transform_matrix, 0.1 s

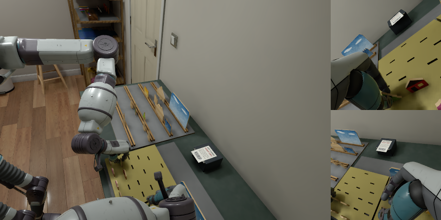R 747 -278 229, -53 39 -76, 82 46 -34, 19, tips 21 38 153, 30 78 154, 6 78 154. L 602 3 72, 1 21 -98, -87 -48 -11, 0, tips 21 -44 153, 25 -68 155, 9 -56 78. Base. Camera 685 -618 881, 13 77 -62, 99 -10 9
right matrix: -0.211 0.822 -0.530 0.747 0.802 0.455 0.386 -0.278 0.558 -0.344 -0.755 0.229; gripper: 0.019; thumb: 0.021 0.038 0.153; index: 0.030 0.078 0.154; middle: 0.006 0.078 0.154
left matrix: 0.495 -0.869 0.007 0.602 -0.851 -0.484 0.206 0.003 -0.176 -0.108 -0.979 0.072; gripper: 0.000; thumb: 0.021 -0.044 0.153; index: 0.025 -0.068 0.155; middle: 0.009 -0.056 0.078
base: 0.000 0.000 0.000

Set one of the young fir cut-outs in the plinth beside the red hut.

right matrix: -0.211 0.822 -0.530 0.747 0.802 0.455 0.386 -0.278 0.558 -0.343 -0.755 0.229; thumb: 0.022 0.038 0.154; middle: 0.006 0.078 0.155
left matrix: 0.496 -0.869 0.007 0.602 -0.851 -0.484 0.206 0.003 -0.176 -0.108 -0.979 0.072; gripper: 0.002; thumb: 0.021 -0.039 0.153; index: 0.024 -0.073 0.155; middle: 0.009 -0.056 0.079
